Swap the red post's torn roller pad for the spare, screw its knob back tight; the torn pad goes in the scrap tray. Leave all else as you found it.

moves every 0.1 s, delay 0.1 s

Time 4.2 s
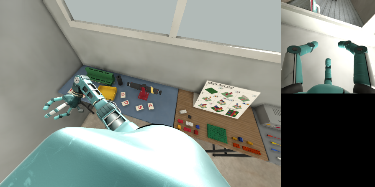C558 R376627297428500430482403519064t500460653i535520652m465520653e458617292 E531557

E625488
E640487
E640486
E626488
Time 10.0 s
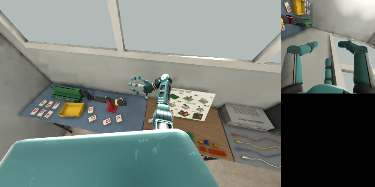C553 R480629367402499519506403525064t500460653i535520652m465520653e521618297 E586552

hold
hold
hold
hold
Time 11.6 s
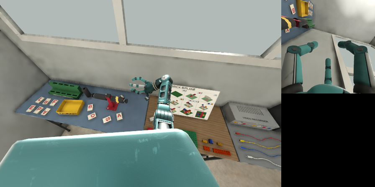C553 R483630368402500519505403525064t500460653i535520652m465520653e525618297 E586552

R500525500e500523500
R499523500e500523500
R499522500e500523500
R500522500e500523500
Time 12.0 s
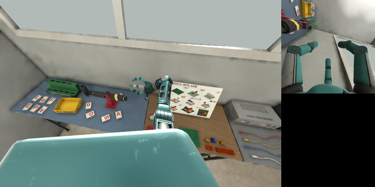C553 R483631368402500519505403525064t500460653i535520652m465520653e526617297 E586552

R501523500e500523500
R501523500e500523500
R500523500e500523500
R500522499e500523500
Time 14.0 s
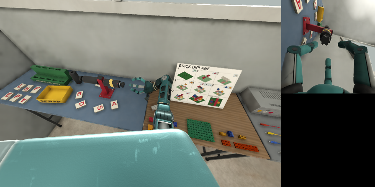C553 R483630368402500519505403525064t500460653i535520652m465520653e526617297 E586552

R500504500
hold
hold
hold
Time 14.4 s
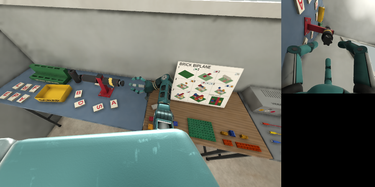C553 R483629368402500519505403525064t500460653i535520652m465520653e526618297 E586552

R497501500498500500500t500502500i499499500m502499500
R493501500495500501500t500504499i496497499m505497499
R487501501490500502500t500515496i482489494m518489494
R481501502487500503500t500503499i497498499m503498499
R479501503485500503500t500513497i485491495m515491495
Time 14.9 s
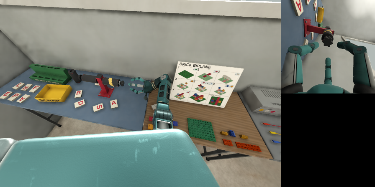C553 R480629368402500519507406532052t500465652i529517651m471517651e524617298 E586552

R480502503486501502500t500494502i508504503m492504503
R481501503491501501500
R482500503496500501500t500498502i504502503m496502503
R485500503t500508501i494496501m506496501
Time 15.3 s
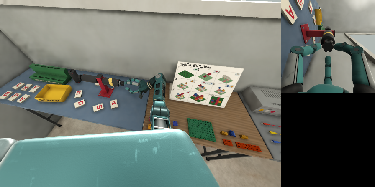C553 R472630369402500520510413549047t500467652i527515651m473515651e520614301 E586552

R488500502t500511500i490494500m510494500
R493500501t500508500i493496500m507496500
Rt500507497i491495496m510494496
Rt500518491i477487486m525486485
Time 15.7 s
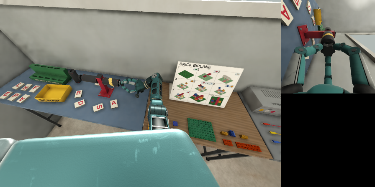C553 R467630370402500520510414550035t500475653i522513653m477513653e518613302 E586552

Rt500526485i468481477m534480475
Rt500521490i474485484m528484482
Rt500520490
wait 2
R500500500523500495500
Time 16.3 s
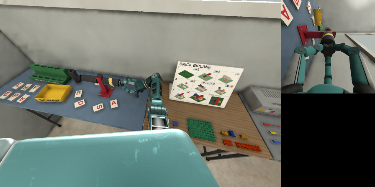C553 R467630370402500520510414550032t500476651i520512651m478513652e518613302 E586552

R500501500546500491500
R501500499558500489500t500521489i473485482m529483481
R501500499559500488500t500524487i469483479m532481478
R501500499559500488500t500527484i466481475m536479473
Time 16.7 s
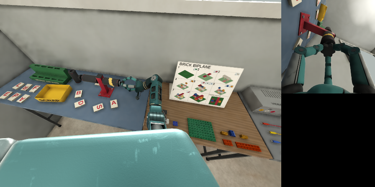C553 R467630370402500519498401490032t500476651i520512651m478512652e516627291 E586552

R501500499559501489500t500529483i465480473m537479471
R502499499558500489500m537479472
R502499498557500489500
R502499498552500490500
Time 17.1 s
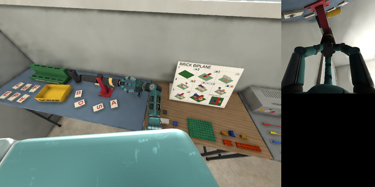C553 R467630370402501519484442420031t500476651i520512651m479512651e515636280 E586552

R502499498545501492500
R502499498537501494500
R502499498522500497500
R502499498509500499500
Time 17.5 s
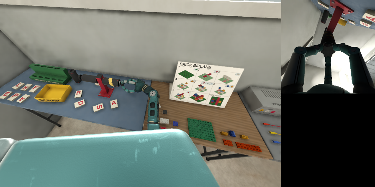C553 R467630370402500520480500402031t500476651i520512651m479512651e514639276 E586552

hold
hold
R502499498498499501500t500521490i474485484m528484483
R501499498497499502500t500506498i492495497m509495497
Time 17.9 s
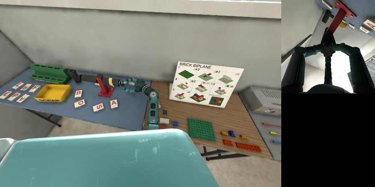C553 R467630370402500520480504402031t500476651i520512651m479512651e514639276 E586552

Rt500499500i501500500m499500500
R500499498498500501500t500499500
R500499498497500501500t500499499i501501499m499501499
R500500499493500502500t500499499i501501499m498501499
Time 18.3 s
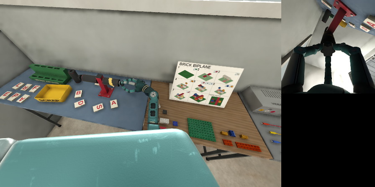C553 R467630370402500520480501402036t500473652i522513652m477513652e514639276 E586552

R500500499480499504500t500495500i506503500m494503500
R500499499465499507500t500493501i506504501
R500499500452500510500t500492501
R500500501444500511500t500496501i503502501m498501501
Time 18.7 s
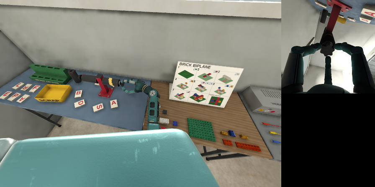C553 R467630370402500519482474405045t500469652i526515651m473516652e514638278 E586552

R500500501441500511500t500499500
R501500501441500511500t500501500m499501500
R500500500441500511500
R500499500442500512500t500501500
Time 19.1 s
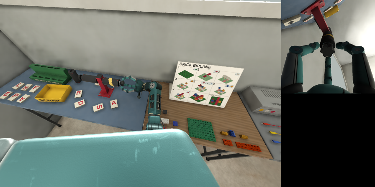C553 R467630370402499520491411455051t500465652i529517652m471517652e516631287 E586552

R500499500445500511500
R500500500450499510500t500502500i498499500m502499500
R500499500465499506500t500508500i493496500m507496500
R500499499482499503500t500512500i491495500m510494500
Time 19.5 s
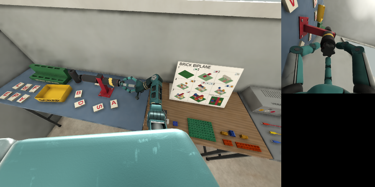C553 R467630370402500520507405531051t500466652i529517652m471517652e517618298 E586552

R500500499494500501500t500504499i495497499m504497499
R500500500502500500500t500514494i482490491m517490492
R500500500523500495500t500523488i471483481m530483481
R501500499544500491500i471483481m530483481
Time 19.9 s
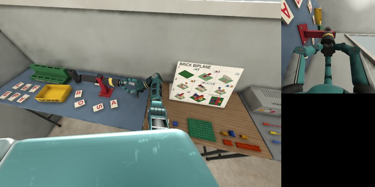C553 R467630370402500520509411545034t500475651i521512652m477513652e518615301 E586552

R502500499555500489500t500521490i473484483m528484483
R502500499558500489500t500523489i471483481m530482481
R503500499558500489500t500526486i467481477m534481477
R503499498558500488500t500529484i464480473m537479473
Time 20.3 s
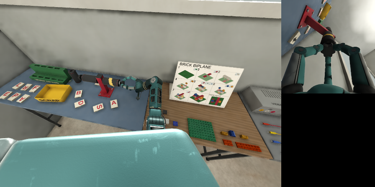C553 R467630370402500520496403478032t500476651i520512651m478513651e516627291 E586552

R503499498558500488500
R503499498558500489500
R503499497553500491500
R503499497547500492500
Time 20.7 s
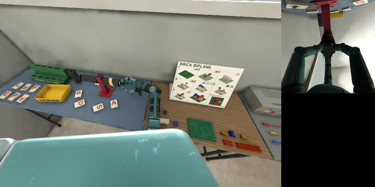C553 R467630370402500519482460410031t500476651i520511651m478512651e515637278 E586552

R503499497537501493500
R504499497521501496500
hold
hold
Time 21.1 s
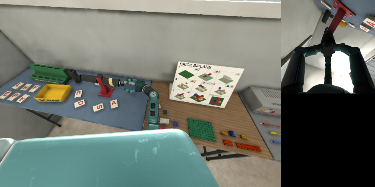C553 R467630370402501520480502402031t500476651i520511651m479512651e515639276 E586552

R503499497t500525487i469482479m532482479
R502499498498500501500t500511495i486492493m515492493
Rt500499500i500500501m500500501
Rt500499500i501500500m499500500
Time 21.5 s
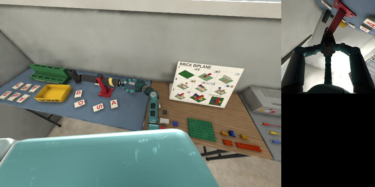C553 R467630370402500520480501402033t500475651i521512651m478513652e514639276 E586552

R501499498498499501500t500499500i501501500m499501500
R500499499493499502500t500499499i501501499m499501499
R500500499480500505500t500497499i504502499m496502499
R500500499465500507500t500494500i507504500m495503500
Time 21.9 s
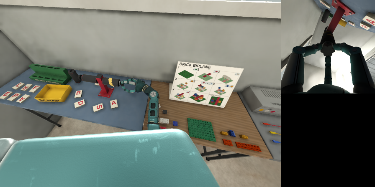C553 R467630370402499520481488403039t500472651i523513651m476514651e514639277 E586552

R500500499451500510500t500493501m495503501
R500499501443500511500t500493501i504502501
R501499502441500511500t500497501i502501501
R501499501441500511500t500500501
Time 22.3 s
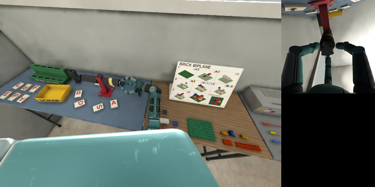C553 R467630370402499520486429431051t500464652i529517652m471517652e515635281 E586552

R500500500440500512500t500502500
R500500500440500512500
R500499500443499511500t500501500
R500499500449499510500t500502500i498499500m502499500
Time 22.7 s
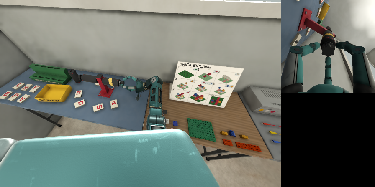C553 R467630370402500521502400508051t500466652i530517652m471517652e517625293 E586552

R500499500466500506500t500508500i493496500m507496500
R500500499482500503500t500507500i495497500m504498500
Rt500509497i489494496m511494496
R500500499502499500500t500501500i499499500m501499500
